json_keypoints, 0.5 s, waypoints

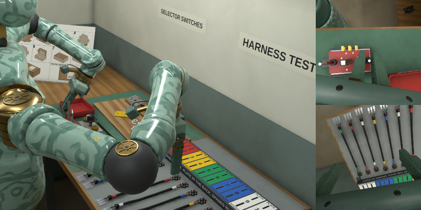R 380 -322 234, 0 0 -100, 0 100 0, 110. L 332 342 100, -53 10 -84, 21 98 -1, 12. Base. Camera -76 -1044 764, 47 78 -41, 87 -49 6
{"right": {"points": [380.3, -321.9, 353.6, 380.1, -386.6, 233.4, 380.7, -256.6, 233.8]}, "left": {"points": [395.2, 329.8, 201.6, 335.5, 358.1, 100.2, 328.8, 326.4, 100.4]}, "base": [0.0, 0.0, 0.000]}

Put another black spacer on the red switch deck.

{"right": {"points": [380.3, -322.3, 353.5, 380.0, -386.9, 233.3, 380.7, -256.9, 233.7]}, "left": {"points": [394.7, 329.7, 168.2, 334.9, 355.9, 66.5, 329.0, 328.1, 66.8]}, "base": [-0.1, -0.1, 0.000]}
